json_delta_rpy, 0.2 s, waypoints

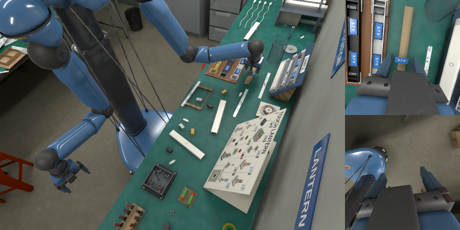R 167 -483 68, 1 -5 -100, 0 -100 5, 94. L 490 539 46, -4 37 -93, 100 9 0, 55. Base. Camera 727 -350 908, -41 37 -83, 78 61 -12

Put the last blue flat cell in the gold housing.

{"right": {"position": {"x": 0.0, "y": 0.1, "z": 0.1}}, "left": {"position": {"x": 0.1, "y": 0.0, "z": -9.3}}, "base": {"forward": 0.1, "left": 0.2, "turn_left": 0.0}}
